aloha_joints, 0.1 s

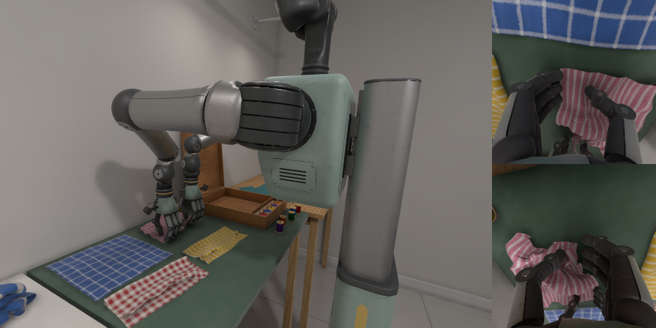R joints 97 22 -122 88 -61 7 -20, 558 -141 33, 0 0 -100, -100 6 0, 26, tips 0 -22 145, 23 21 147, 0 21 147, -23 21 146. L joints 94 3 -121 76 -62 13 -16, 547 8 19, -4 0 -100, 100 -1 -4, 34, tips 0 26 144, 23 -25 146, 0 -26 146, -23 -26 147. Torso joints 736. Base. Camera -90 622 437, 45 -88 -16, -88 -47 5
[1.633, 0.051, -2.105, 1.318, -1.074, 0.225, -0.281, 0.27, 0.000, 0.026, 0.144, 0.023, -0.025, 0.146, 0.000, -0.026, 0.146, -0.023, -0.026, 0.147, 1.698, 0.384, -2.133, 1.542, -1.057, 0.128, -0.351, 0.20, 0.000, -0.022, 0.145, 0.023, 0.021, 0.147, 0.000, 0.021, 0.147, -0.023, 0.021, 0.146, 0.736, 0.000, 0.000, 0.000]

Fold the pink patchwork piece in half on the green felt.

[1.627, 0.046, -2.108, 1.304, -1.073, 0.235, -0.290, 0.29, 0.000, 0.027, 0.146, 0.023, -0.024, 0.146, 0.000, -0.025, 0.146, -0.023, -0.024, 0.147, 1.698, 0.383, -2.133, 1.539, -1.057, 0.130, -0.352, 0.19, 0.000, -0.021, 0.145, 0.023, 0.019, 0.147, 0.000, 0.019, 0.147, -0.023, 0.020, 0.146, 0.736, 0.000, 0.000, 0.000]
